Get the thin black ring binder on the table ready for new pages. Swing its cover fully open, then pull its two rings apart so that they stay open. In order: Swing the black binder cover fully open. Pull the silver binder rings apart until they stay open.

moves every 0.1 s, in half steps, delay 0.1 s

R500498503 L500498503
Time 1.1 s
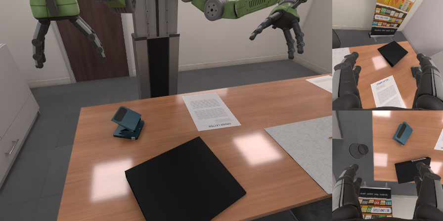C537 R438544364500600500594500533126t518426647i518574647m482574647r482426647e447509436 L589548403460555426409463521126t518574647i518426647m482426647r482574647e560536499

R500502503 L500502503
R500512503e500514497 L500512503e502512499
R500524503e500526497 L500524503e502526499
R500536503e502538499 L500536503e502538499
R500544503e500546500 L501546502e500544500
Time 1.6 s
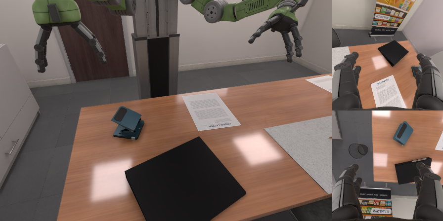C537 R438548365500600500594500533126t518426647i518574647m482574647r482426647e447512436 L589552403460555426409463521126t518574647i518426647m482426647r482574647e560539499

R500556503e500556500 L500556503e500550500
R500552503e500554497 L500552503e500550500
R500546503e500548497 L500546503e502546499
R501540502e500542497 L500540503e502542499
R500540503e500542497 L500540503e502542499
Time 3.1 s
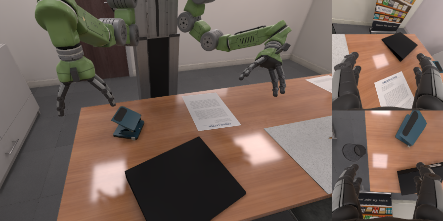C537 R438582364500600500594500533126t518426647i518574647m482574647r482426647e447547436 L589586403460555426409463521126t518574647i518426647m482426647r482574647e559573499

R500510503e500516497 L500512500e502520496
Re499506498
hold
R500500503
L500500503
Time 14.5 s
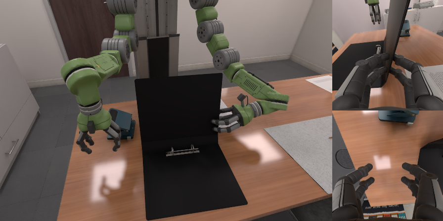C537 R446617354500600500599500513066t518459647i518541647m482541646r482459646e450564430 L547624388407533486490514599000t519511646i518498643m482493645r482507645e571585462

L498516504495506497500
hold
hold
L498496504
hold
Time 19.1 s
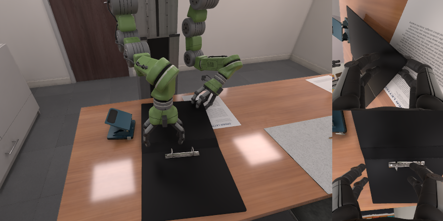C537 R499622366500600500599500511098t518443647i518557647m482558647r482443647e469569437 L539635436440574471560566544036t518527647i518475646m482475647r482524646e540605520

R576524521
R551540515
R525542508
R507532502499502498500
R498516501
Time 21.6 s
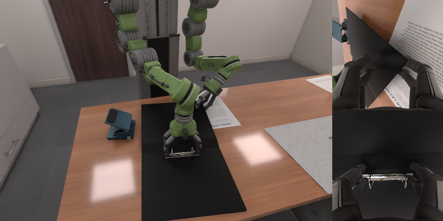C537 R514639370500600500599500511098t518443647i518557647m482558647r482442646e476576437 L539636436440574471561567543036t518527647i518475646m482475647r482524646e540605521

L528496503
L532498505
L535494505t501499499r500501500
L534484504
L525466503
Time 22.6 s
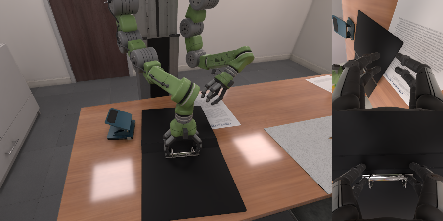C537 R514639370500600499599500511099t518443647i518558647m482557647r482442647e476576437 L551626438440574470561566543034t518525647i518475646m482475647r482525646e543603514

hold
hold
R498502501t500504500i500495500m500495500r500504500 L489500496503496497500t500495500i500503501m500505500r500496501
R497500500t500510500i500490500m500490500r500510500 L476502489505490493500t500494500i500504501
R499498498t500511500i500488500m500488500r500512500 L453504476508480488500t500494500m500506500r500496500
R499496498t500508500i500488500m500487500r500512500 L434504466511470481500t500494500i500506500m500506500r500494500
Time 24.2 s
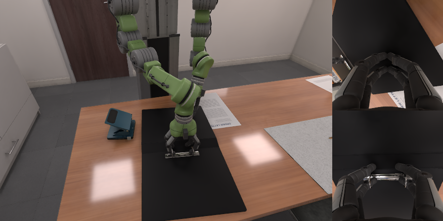C537 R514639370500600500599500511032t518471645i518519643m482533645r482467645e476576437 L525638423475589462549546574000t518505647i518492648m482493648r482506647e546607520

R500496500500498500500m500503503 L500518503t500480489i500531481m500531481r500473483
R500496500500494500500m500504503r500497503 Lt500472480i500543467m500542467r500462470
R498500501500488500500i500513502 Lt500474481r500463471
R497500503500484500500m500498501r500503501 Lr500464473
R495500504500480500500r500505501
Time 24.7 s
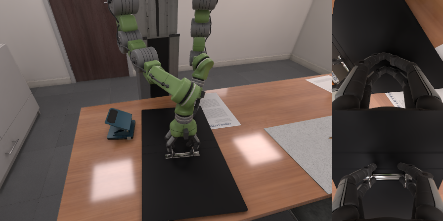C537 R514638369500600500599500514047t518468647i518530647m482536647r482463647e476575436 L525640423475589462549546574000t518500645i518491647m482494647r482503644e546607521

R494500502500476500500m500496500r500506500
R494500502500474500500m500494500
R494500502500474500500m500493499r500508499
R496500501500476500500m500492499 Lm500542468
R496500501500478500500m500491499r500508499
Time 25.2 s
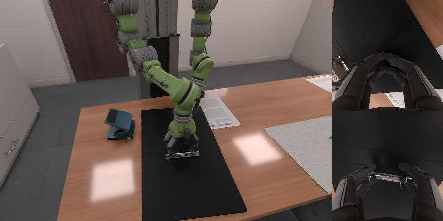C537 R513638369500600500594500533050t518467647i518533647m482538647r482463648e475575437 L525641423475589461549546574000t518500644i518491647m482494647r482503644e546607521

R496500501500482500500t500501500i500498500m500495499r500506499
R496498501500486500500t500505499i500493499m500491499r500509498
R498498501t500508498i500488498m500487498r500513497
R498498501i500491498m500487498r500511498
Rt500502500i500497499m500490499r500507499
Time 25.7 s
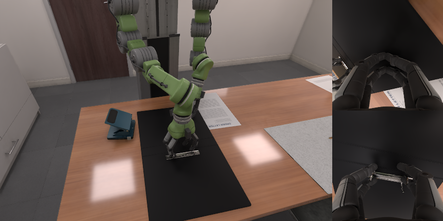C537 R512638369500600500591500541043t518470646i518529646m482540647r482466647e475575437 L525641423475589461549546574000t518500644i518491647m482494647r482502644e546607521

Rt500493501i500509501m500493500r500501500
Rt500492502i500511502r500500501 L500506503t500476483i500543468m500541468r500465474
Rt500488501i500515502m500498501r500494501 L500498503t500489492i500529481m500527482r500479487
Rt500485501i500516501m500504501r500487501 L501486502t500516501i500498496m500495497r500510500
Rt500481500i500517500m500512501r500481500 L501470502t500533503i500473500m500471500r500532503
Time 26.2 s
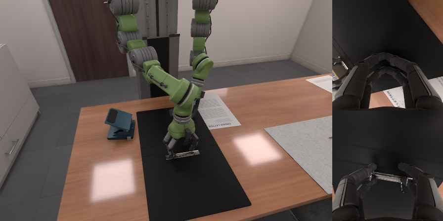C537 R512638369500600500591500542051t518466647i518533647m482539646r482464647e475575437 L525640423475589462549546574000t518501644i518492647m482494647r482503644e546607521

R498498501499498498500t500482500i500518500m500522500r500474498 L502456506i500469501m500468501r500533503
R498498501499502498500t500483499i500519499m500532498r500465496 L507434515t500524501r500527502
R501498502502504499500t500488499i500515499m500537496r500461494 L513418523
R503500503502508499500t500493500m500534495r500490499 L514414527
R503500503500510500500m500518497r500505502 L516420526
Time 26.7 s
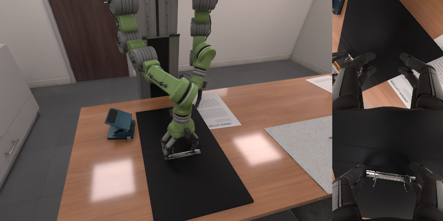C537 R512638369500600500591500541103t518440646i518559647m482556647r482431645e475574437 L526627426475589462549546574056t518536647i518464647m482464647r482536647e546605519

R501498502500508500500i500501500m500495501r500511503 L512440518
R501496502499508498500m500488503 L507462512
L502484506
R498496501500504500500m500495501 L500494503
R498488501
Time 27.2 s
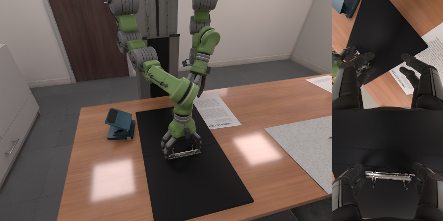C537 R513638369500600500594500534110t518437647i518563646m482566646r482436646e475575437 L529613430475589462549546574059t518538647i518463647m482462647r482538646e545602517

R500476503500502500500m500498500
R500462503499504498500
R498450507496504498500
R491440518488504494500
R484434531477502488500
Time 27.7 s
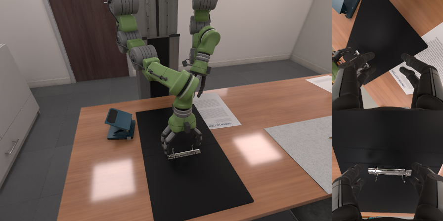C537 R513631370501600498595500531110t518437647i518563646m482563646r482436646e475573438 L529613430475589462549546574059t518538647i518463647m482462647r482538646e545602517

R475434543469502481500 L500498503499498498500
R472438545465500479500
R480454536472500484500
R488472523482500491500
R495488509493500495500
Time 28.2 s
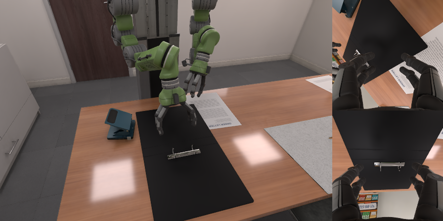C537 R508616378514596475595494531110t518437647i518563646m482563646r482436646e463579459 L529613430476589461548546575059t518538647i518463647m482462647r482538646e545602517

hold
R501500502500500500500 L498500501
R500498503
R498498501
R501500492 L497504500
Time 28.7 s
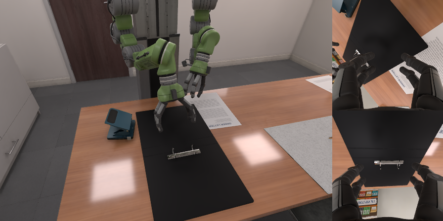C537 R508613379517594470595493531110t518437647i518563646m482563646r482436646e462580461 L529613430476589461548546575059t518538647i518463647m482462647r482538646e545602517

R505504478498498501500 L496510495
R508510455497496503500 L491518489500496500500
R511514434496496501500 L487526484500494500500
R515518413493496501500e525488442 L482534481500494500500
R517520404491494502500 L481538477500492500500
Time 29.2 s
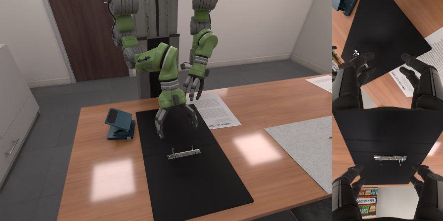C537 R509615372516594469594494533110t518437647i518563646m482563646r482436646e465580455 L528616428476589461547545576059t518538647i518463647m482462647r482538646e546603517

R518522398491494502500 L478542476500492500500
R518522398491494502500 L478542476498492501500
R516530408491494502500 L478540476498492501500
R513538420491494502500 L482538478500492500500
R510554448 L486532486500494500500
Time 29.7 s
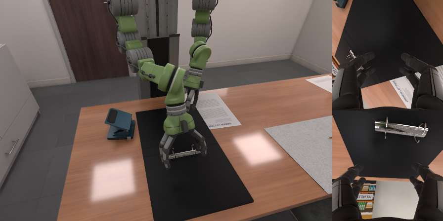C537 R514622344516592465592499538110t518437647i518563646m482563646r482436646e472575436 L522628421479589460541545579059t518538647i518463647m482462647r482538646e546606515

R505564478 L492526493
R500558497 L497522500
R498542501 L498520501
R498530501 L500518503
R498524501 L500512500
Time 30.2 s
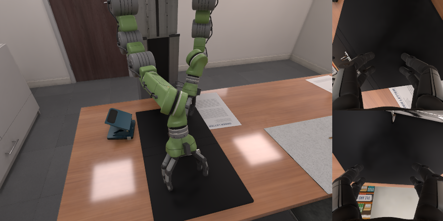C537 R515636336516592463592500540110t518437647i518563646m482563646r482436646e474578430 L520636418480589459539545580059t518538646i518463647m482462647r482538646e546607515

R497514500 L500512497
R492510496500502500500 L499510493500502500500t500503501
R481510489500506500500 L499510486499506498500r500502501
R473510483500508500500 L499510480497508500500t500505501
R465510479500512500500i500498501 L499510473498510501500r500503501
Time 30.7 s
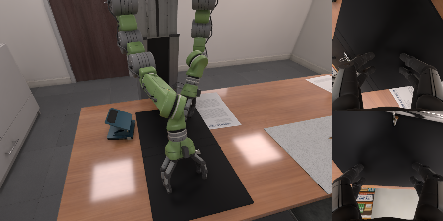C537 R513638335516591462593500538111t518438647i518565646m482563646r482436646e473578430 L520636417480589460541545580056t518535646i518463647m482462647r482536646e546607513

R461510477503514500500i500497501 L501510469500512500500t500506502
R462508479503512500500t501499499 L499510470499512498500t500507502r500504501
R468508482502510499500i500495501 L500510474497510500500
R476508489500508500500i500494501 L499510483498508501500t500507501r500504501
R484508493t501498500i500494502 L500512490t500507501r500504501
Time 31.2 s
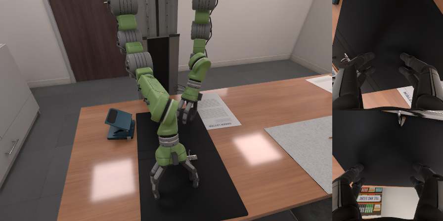C537 R505638330512591461596500529112t518438646i518566646m482563646r482436646e471577426 L520636410476589462548545575057t519536646i518463647m482462647r482537646e545606506

L499512496497502500500t500508501
R496508501i500493502
Ri500493502 L500512500r500504501
Ri500492502 Lt500508501
Lt500511501i500497500m500497500r500506501
R492510499500502500500t500500501i500492502 L500512497498504501500t499517501i500491500m500492500r500513501
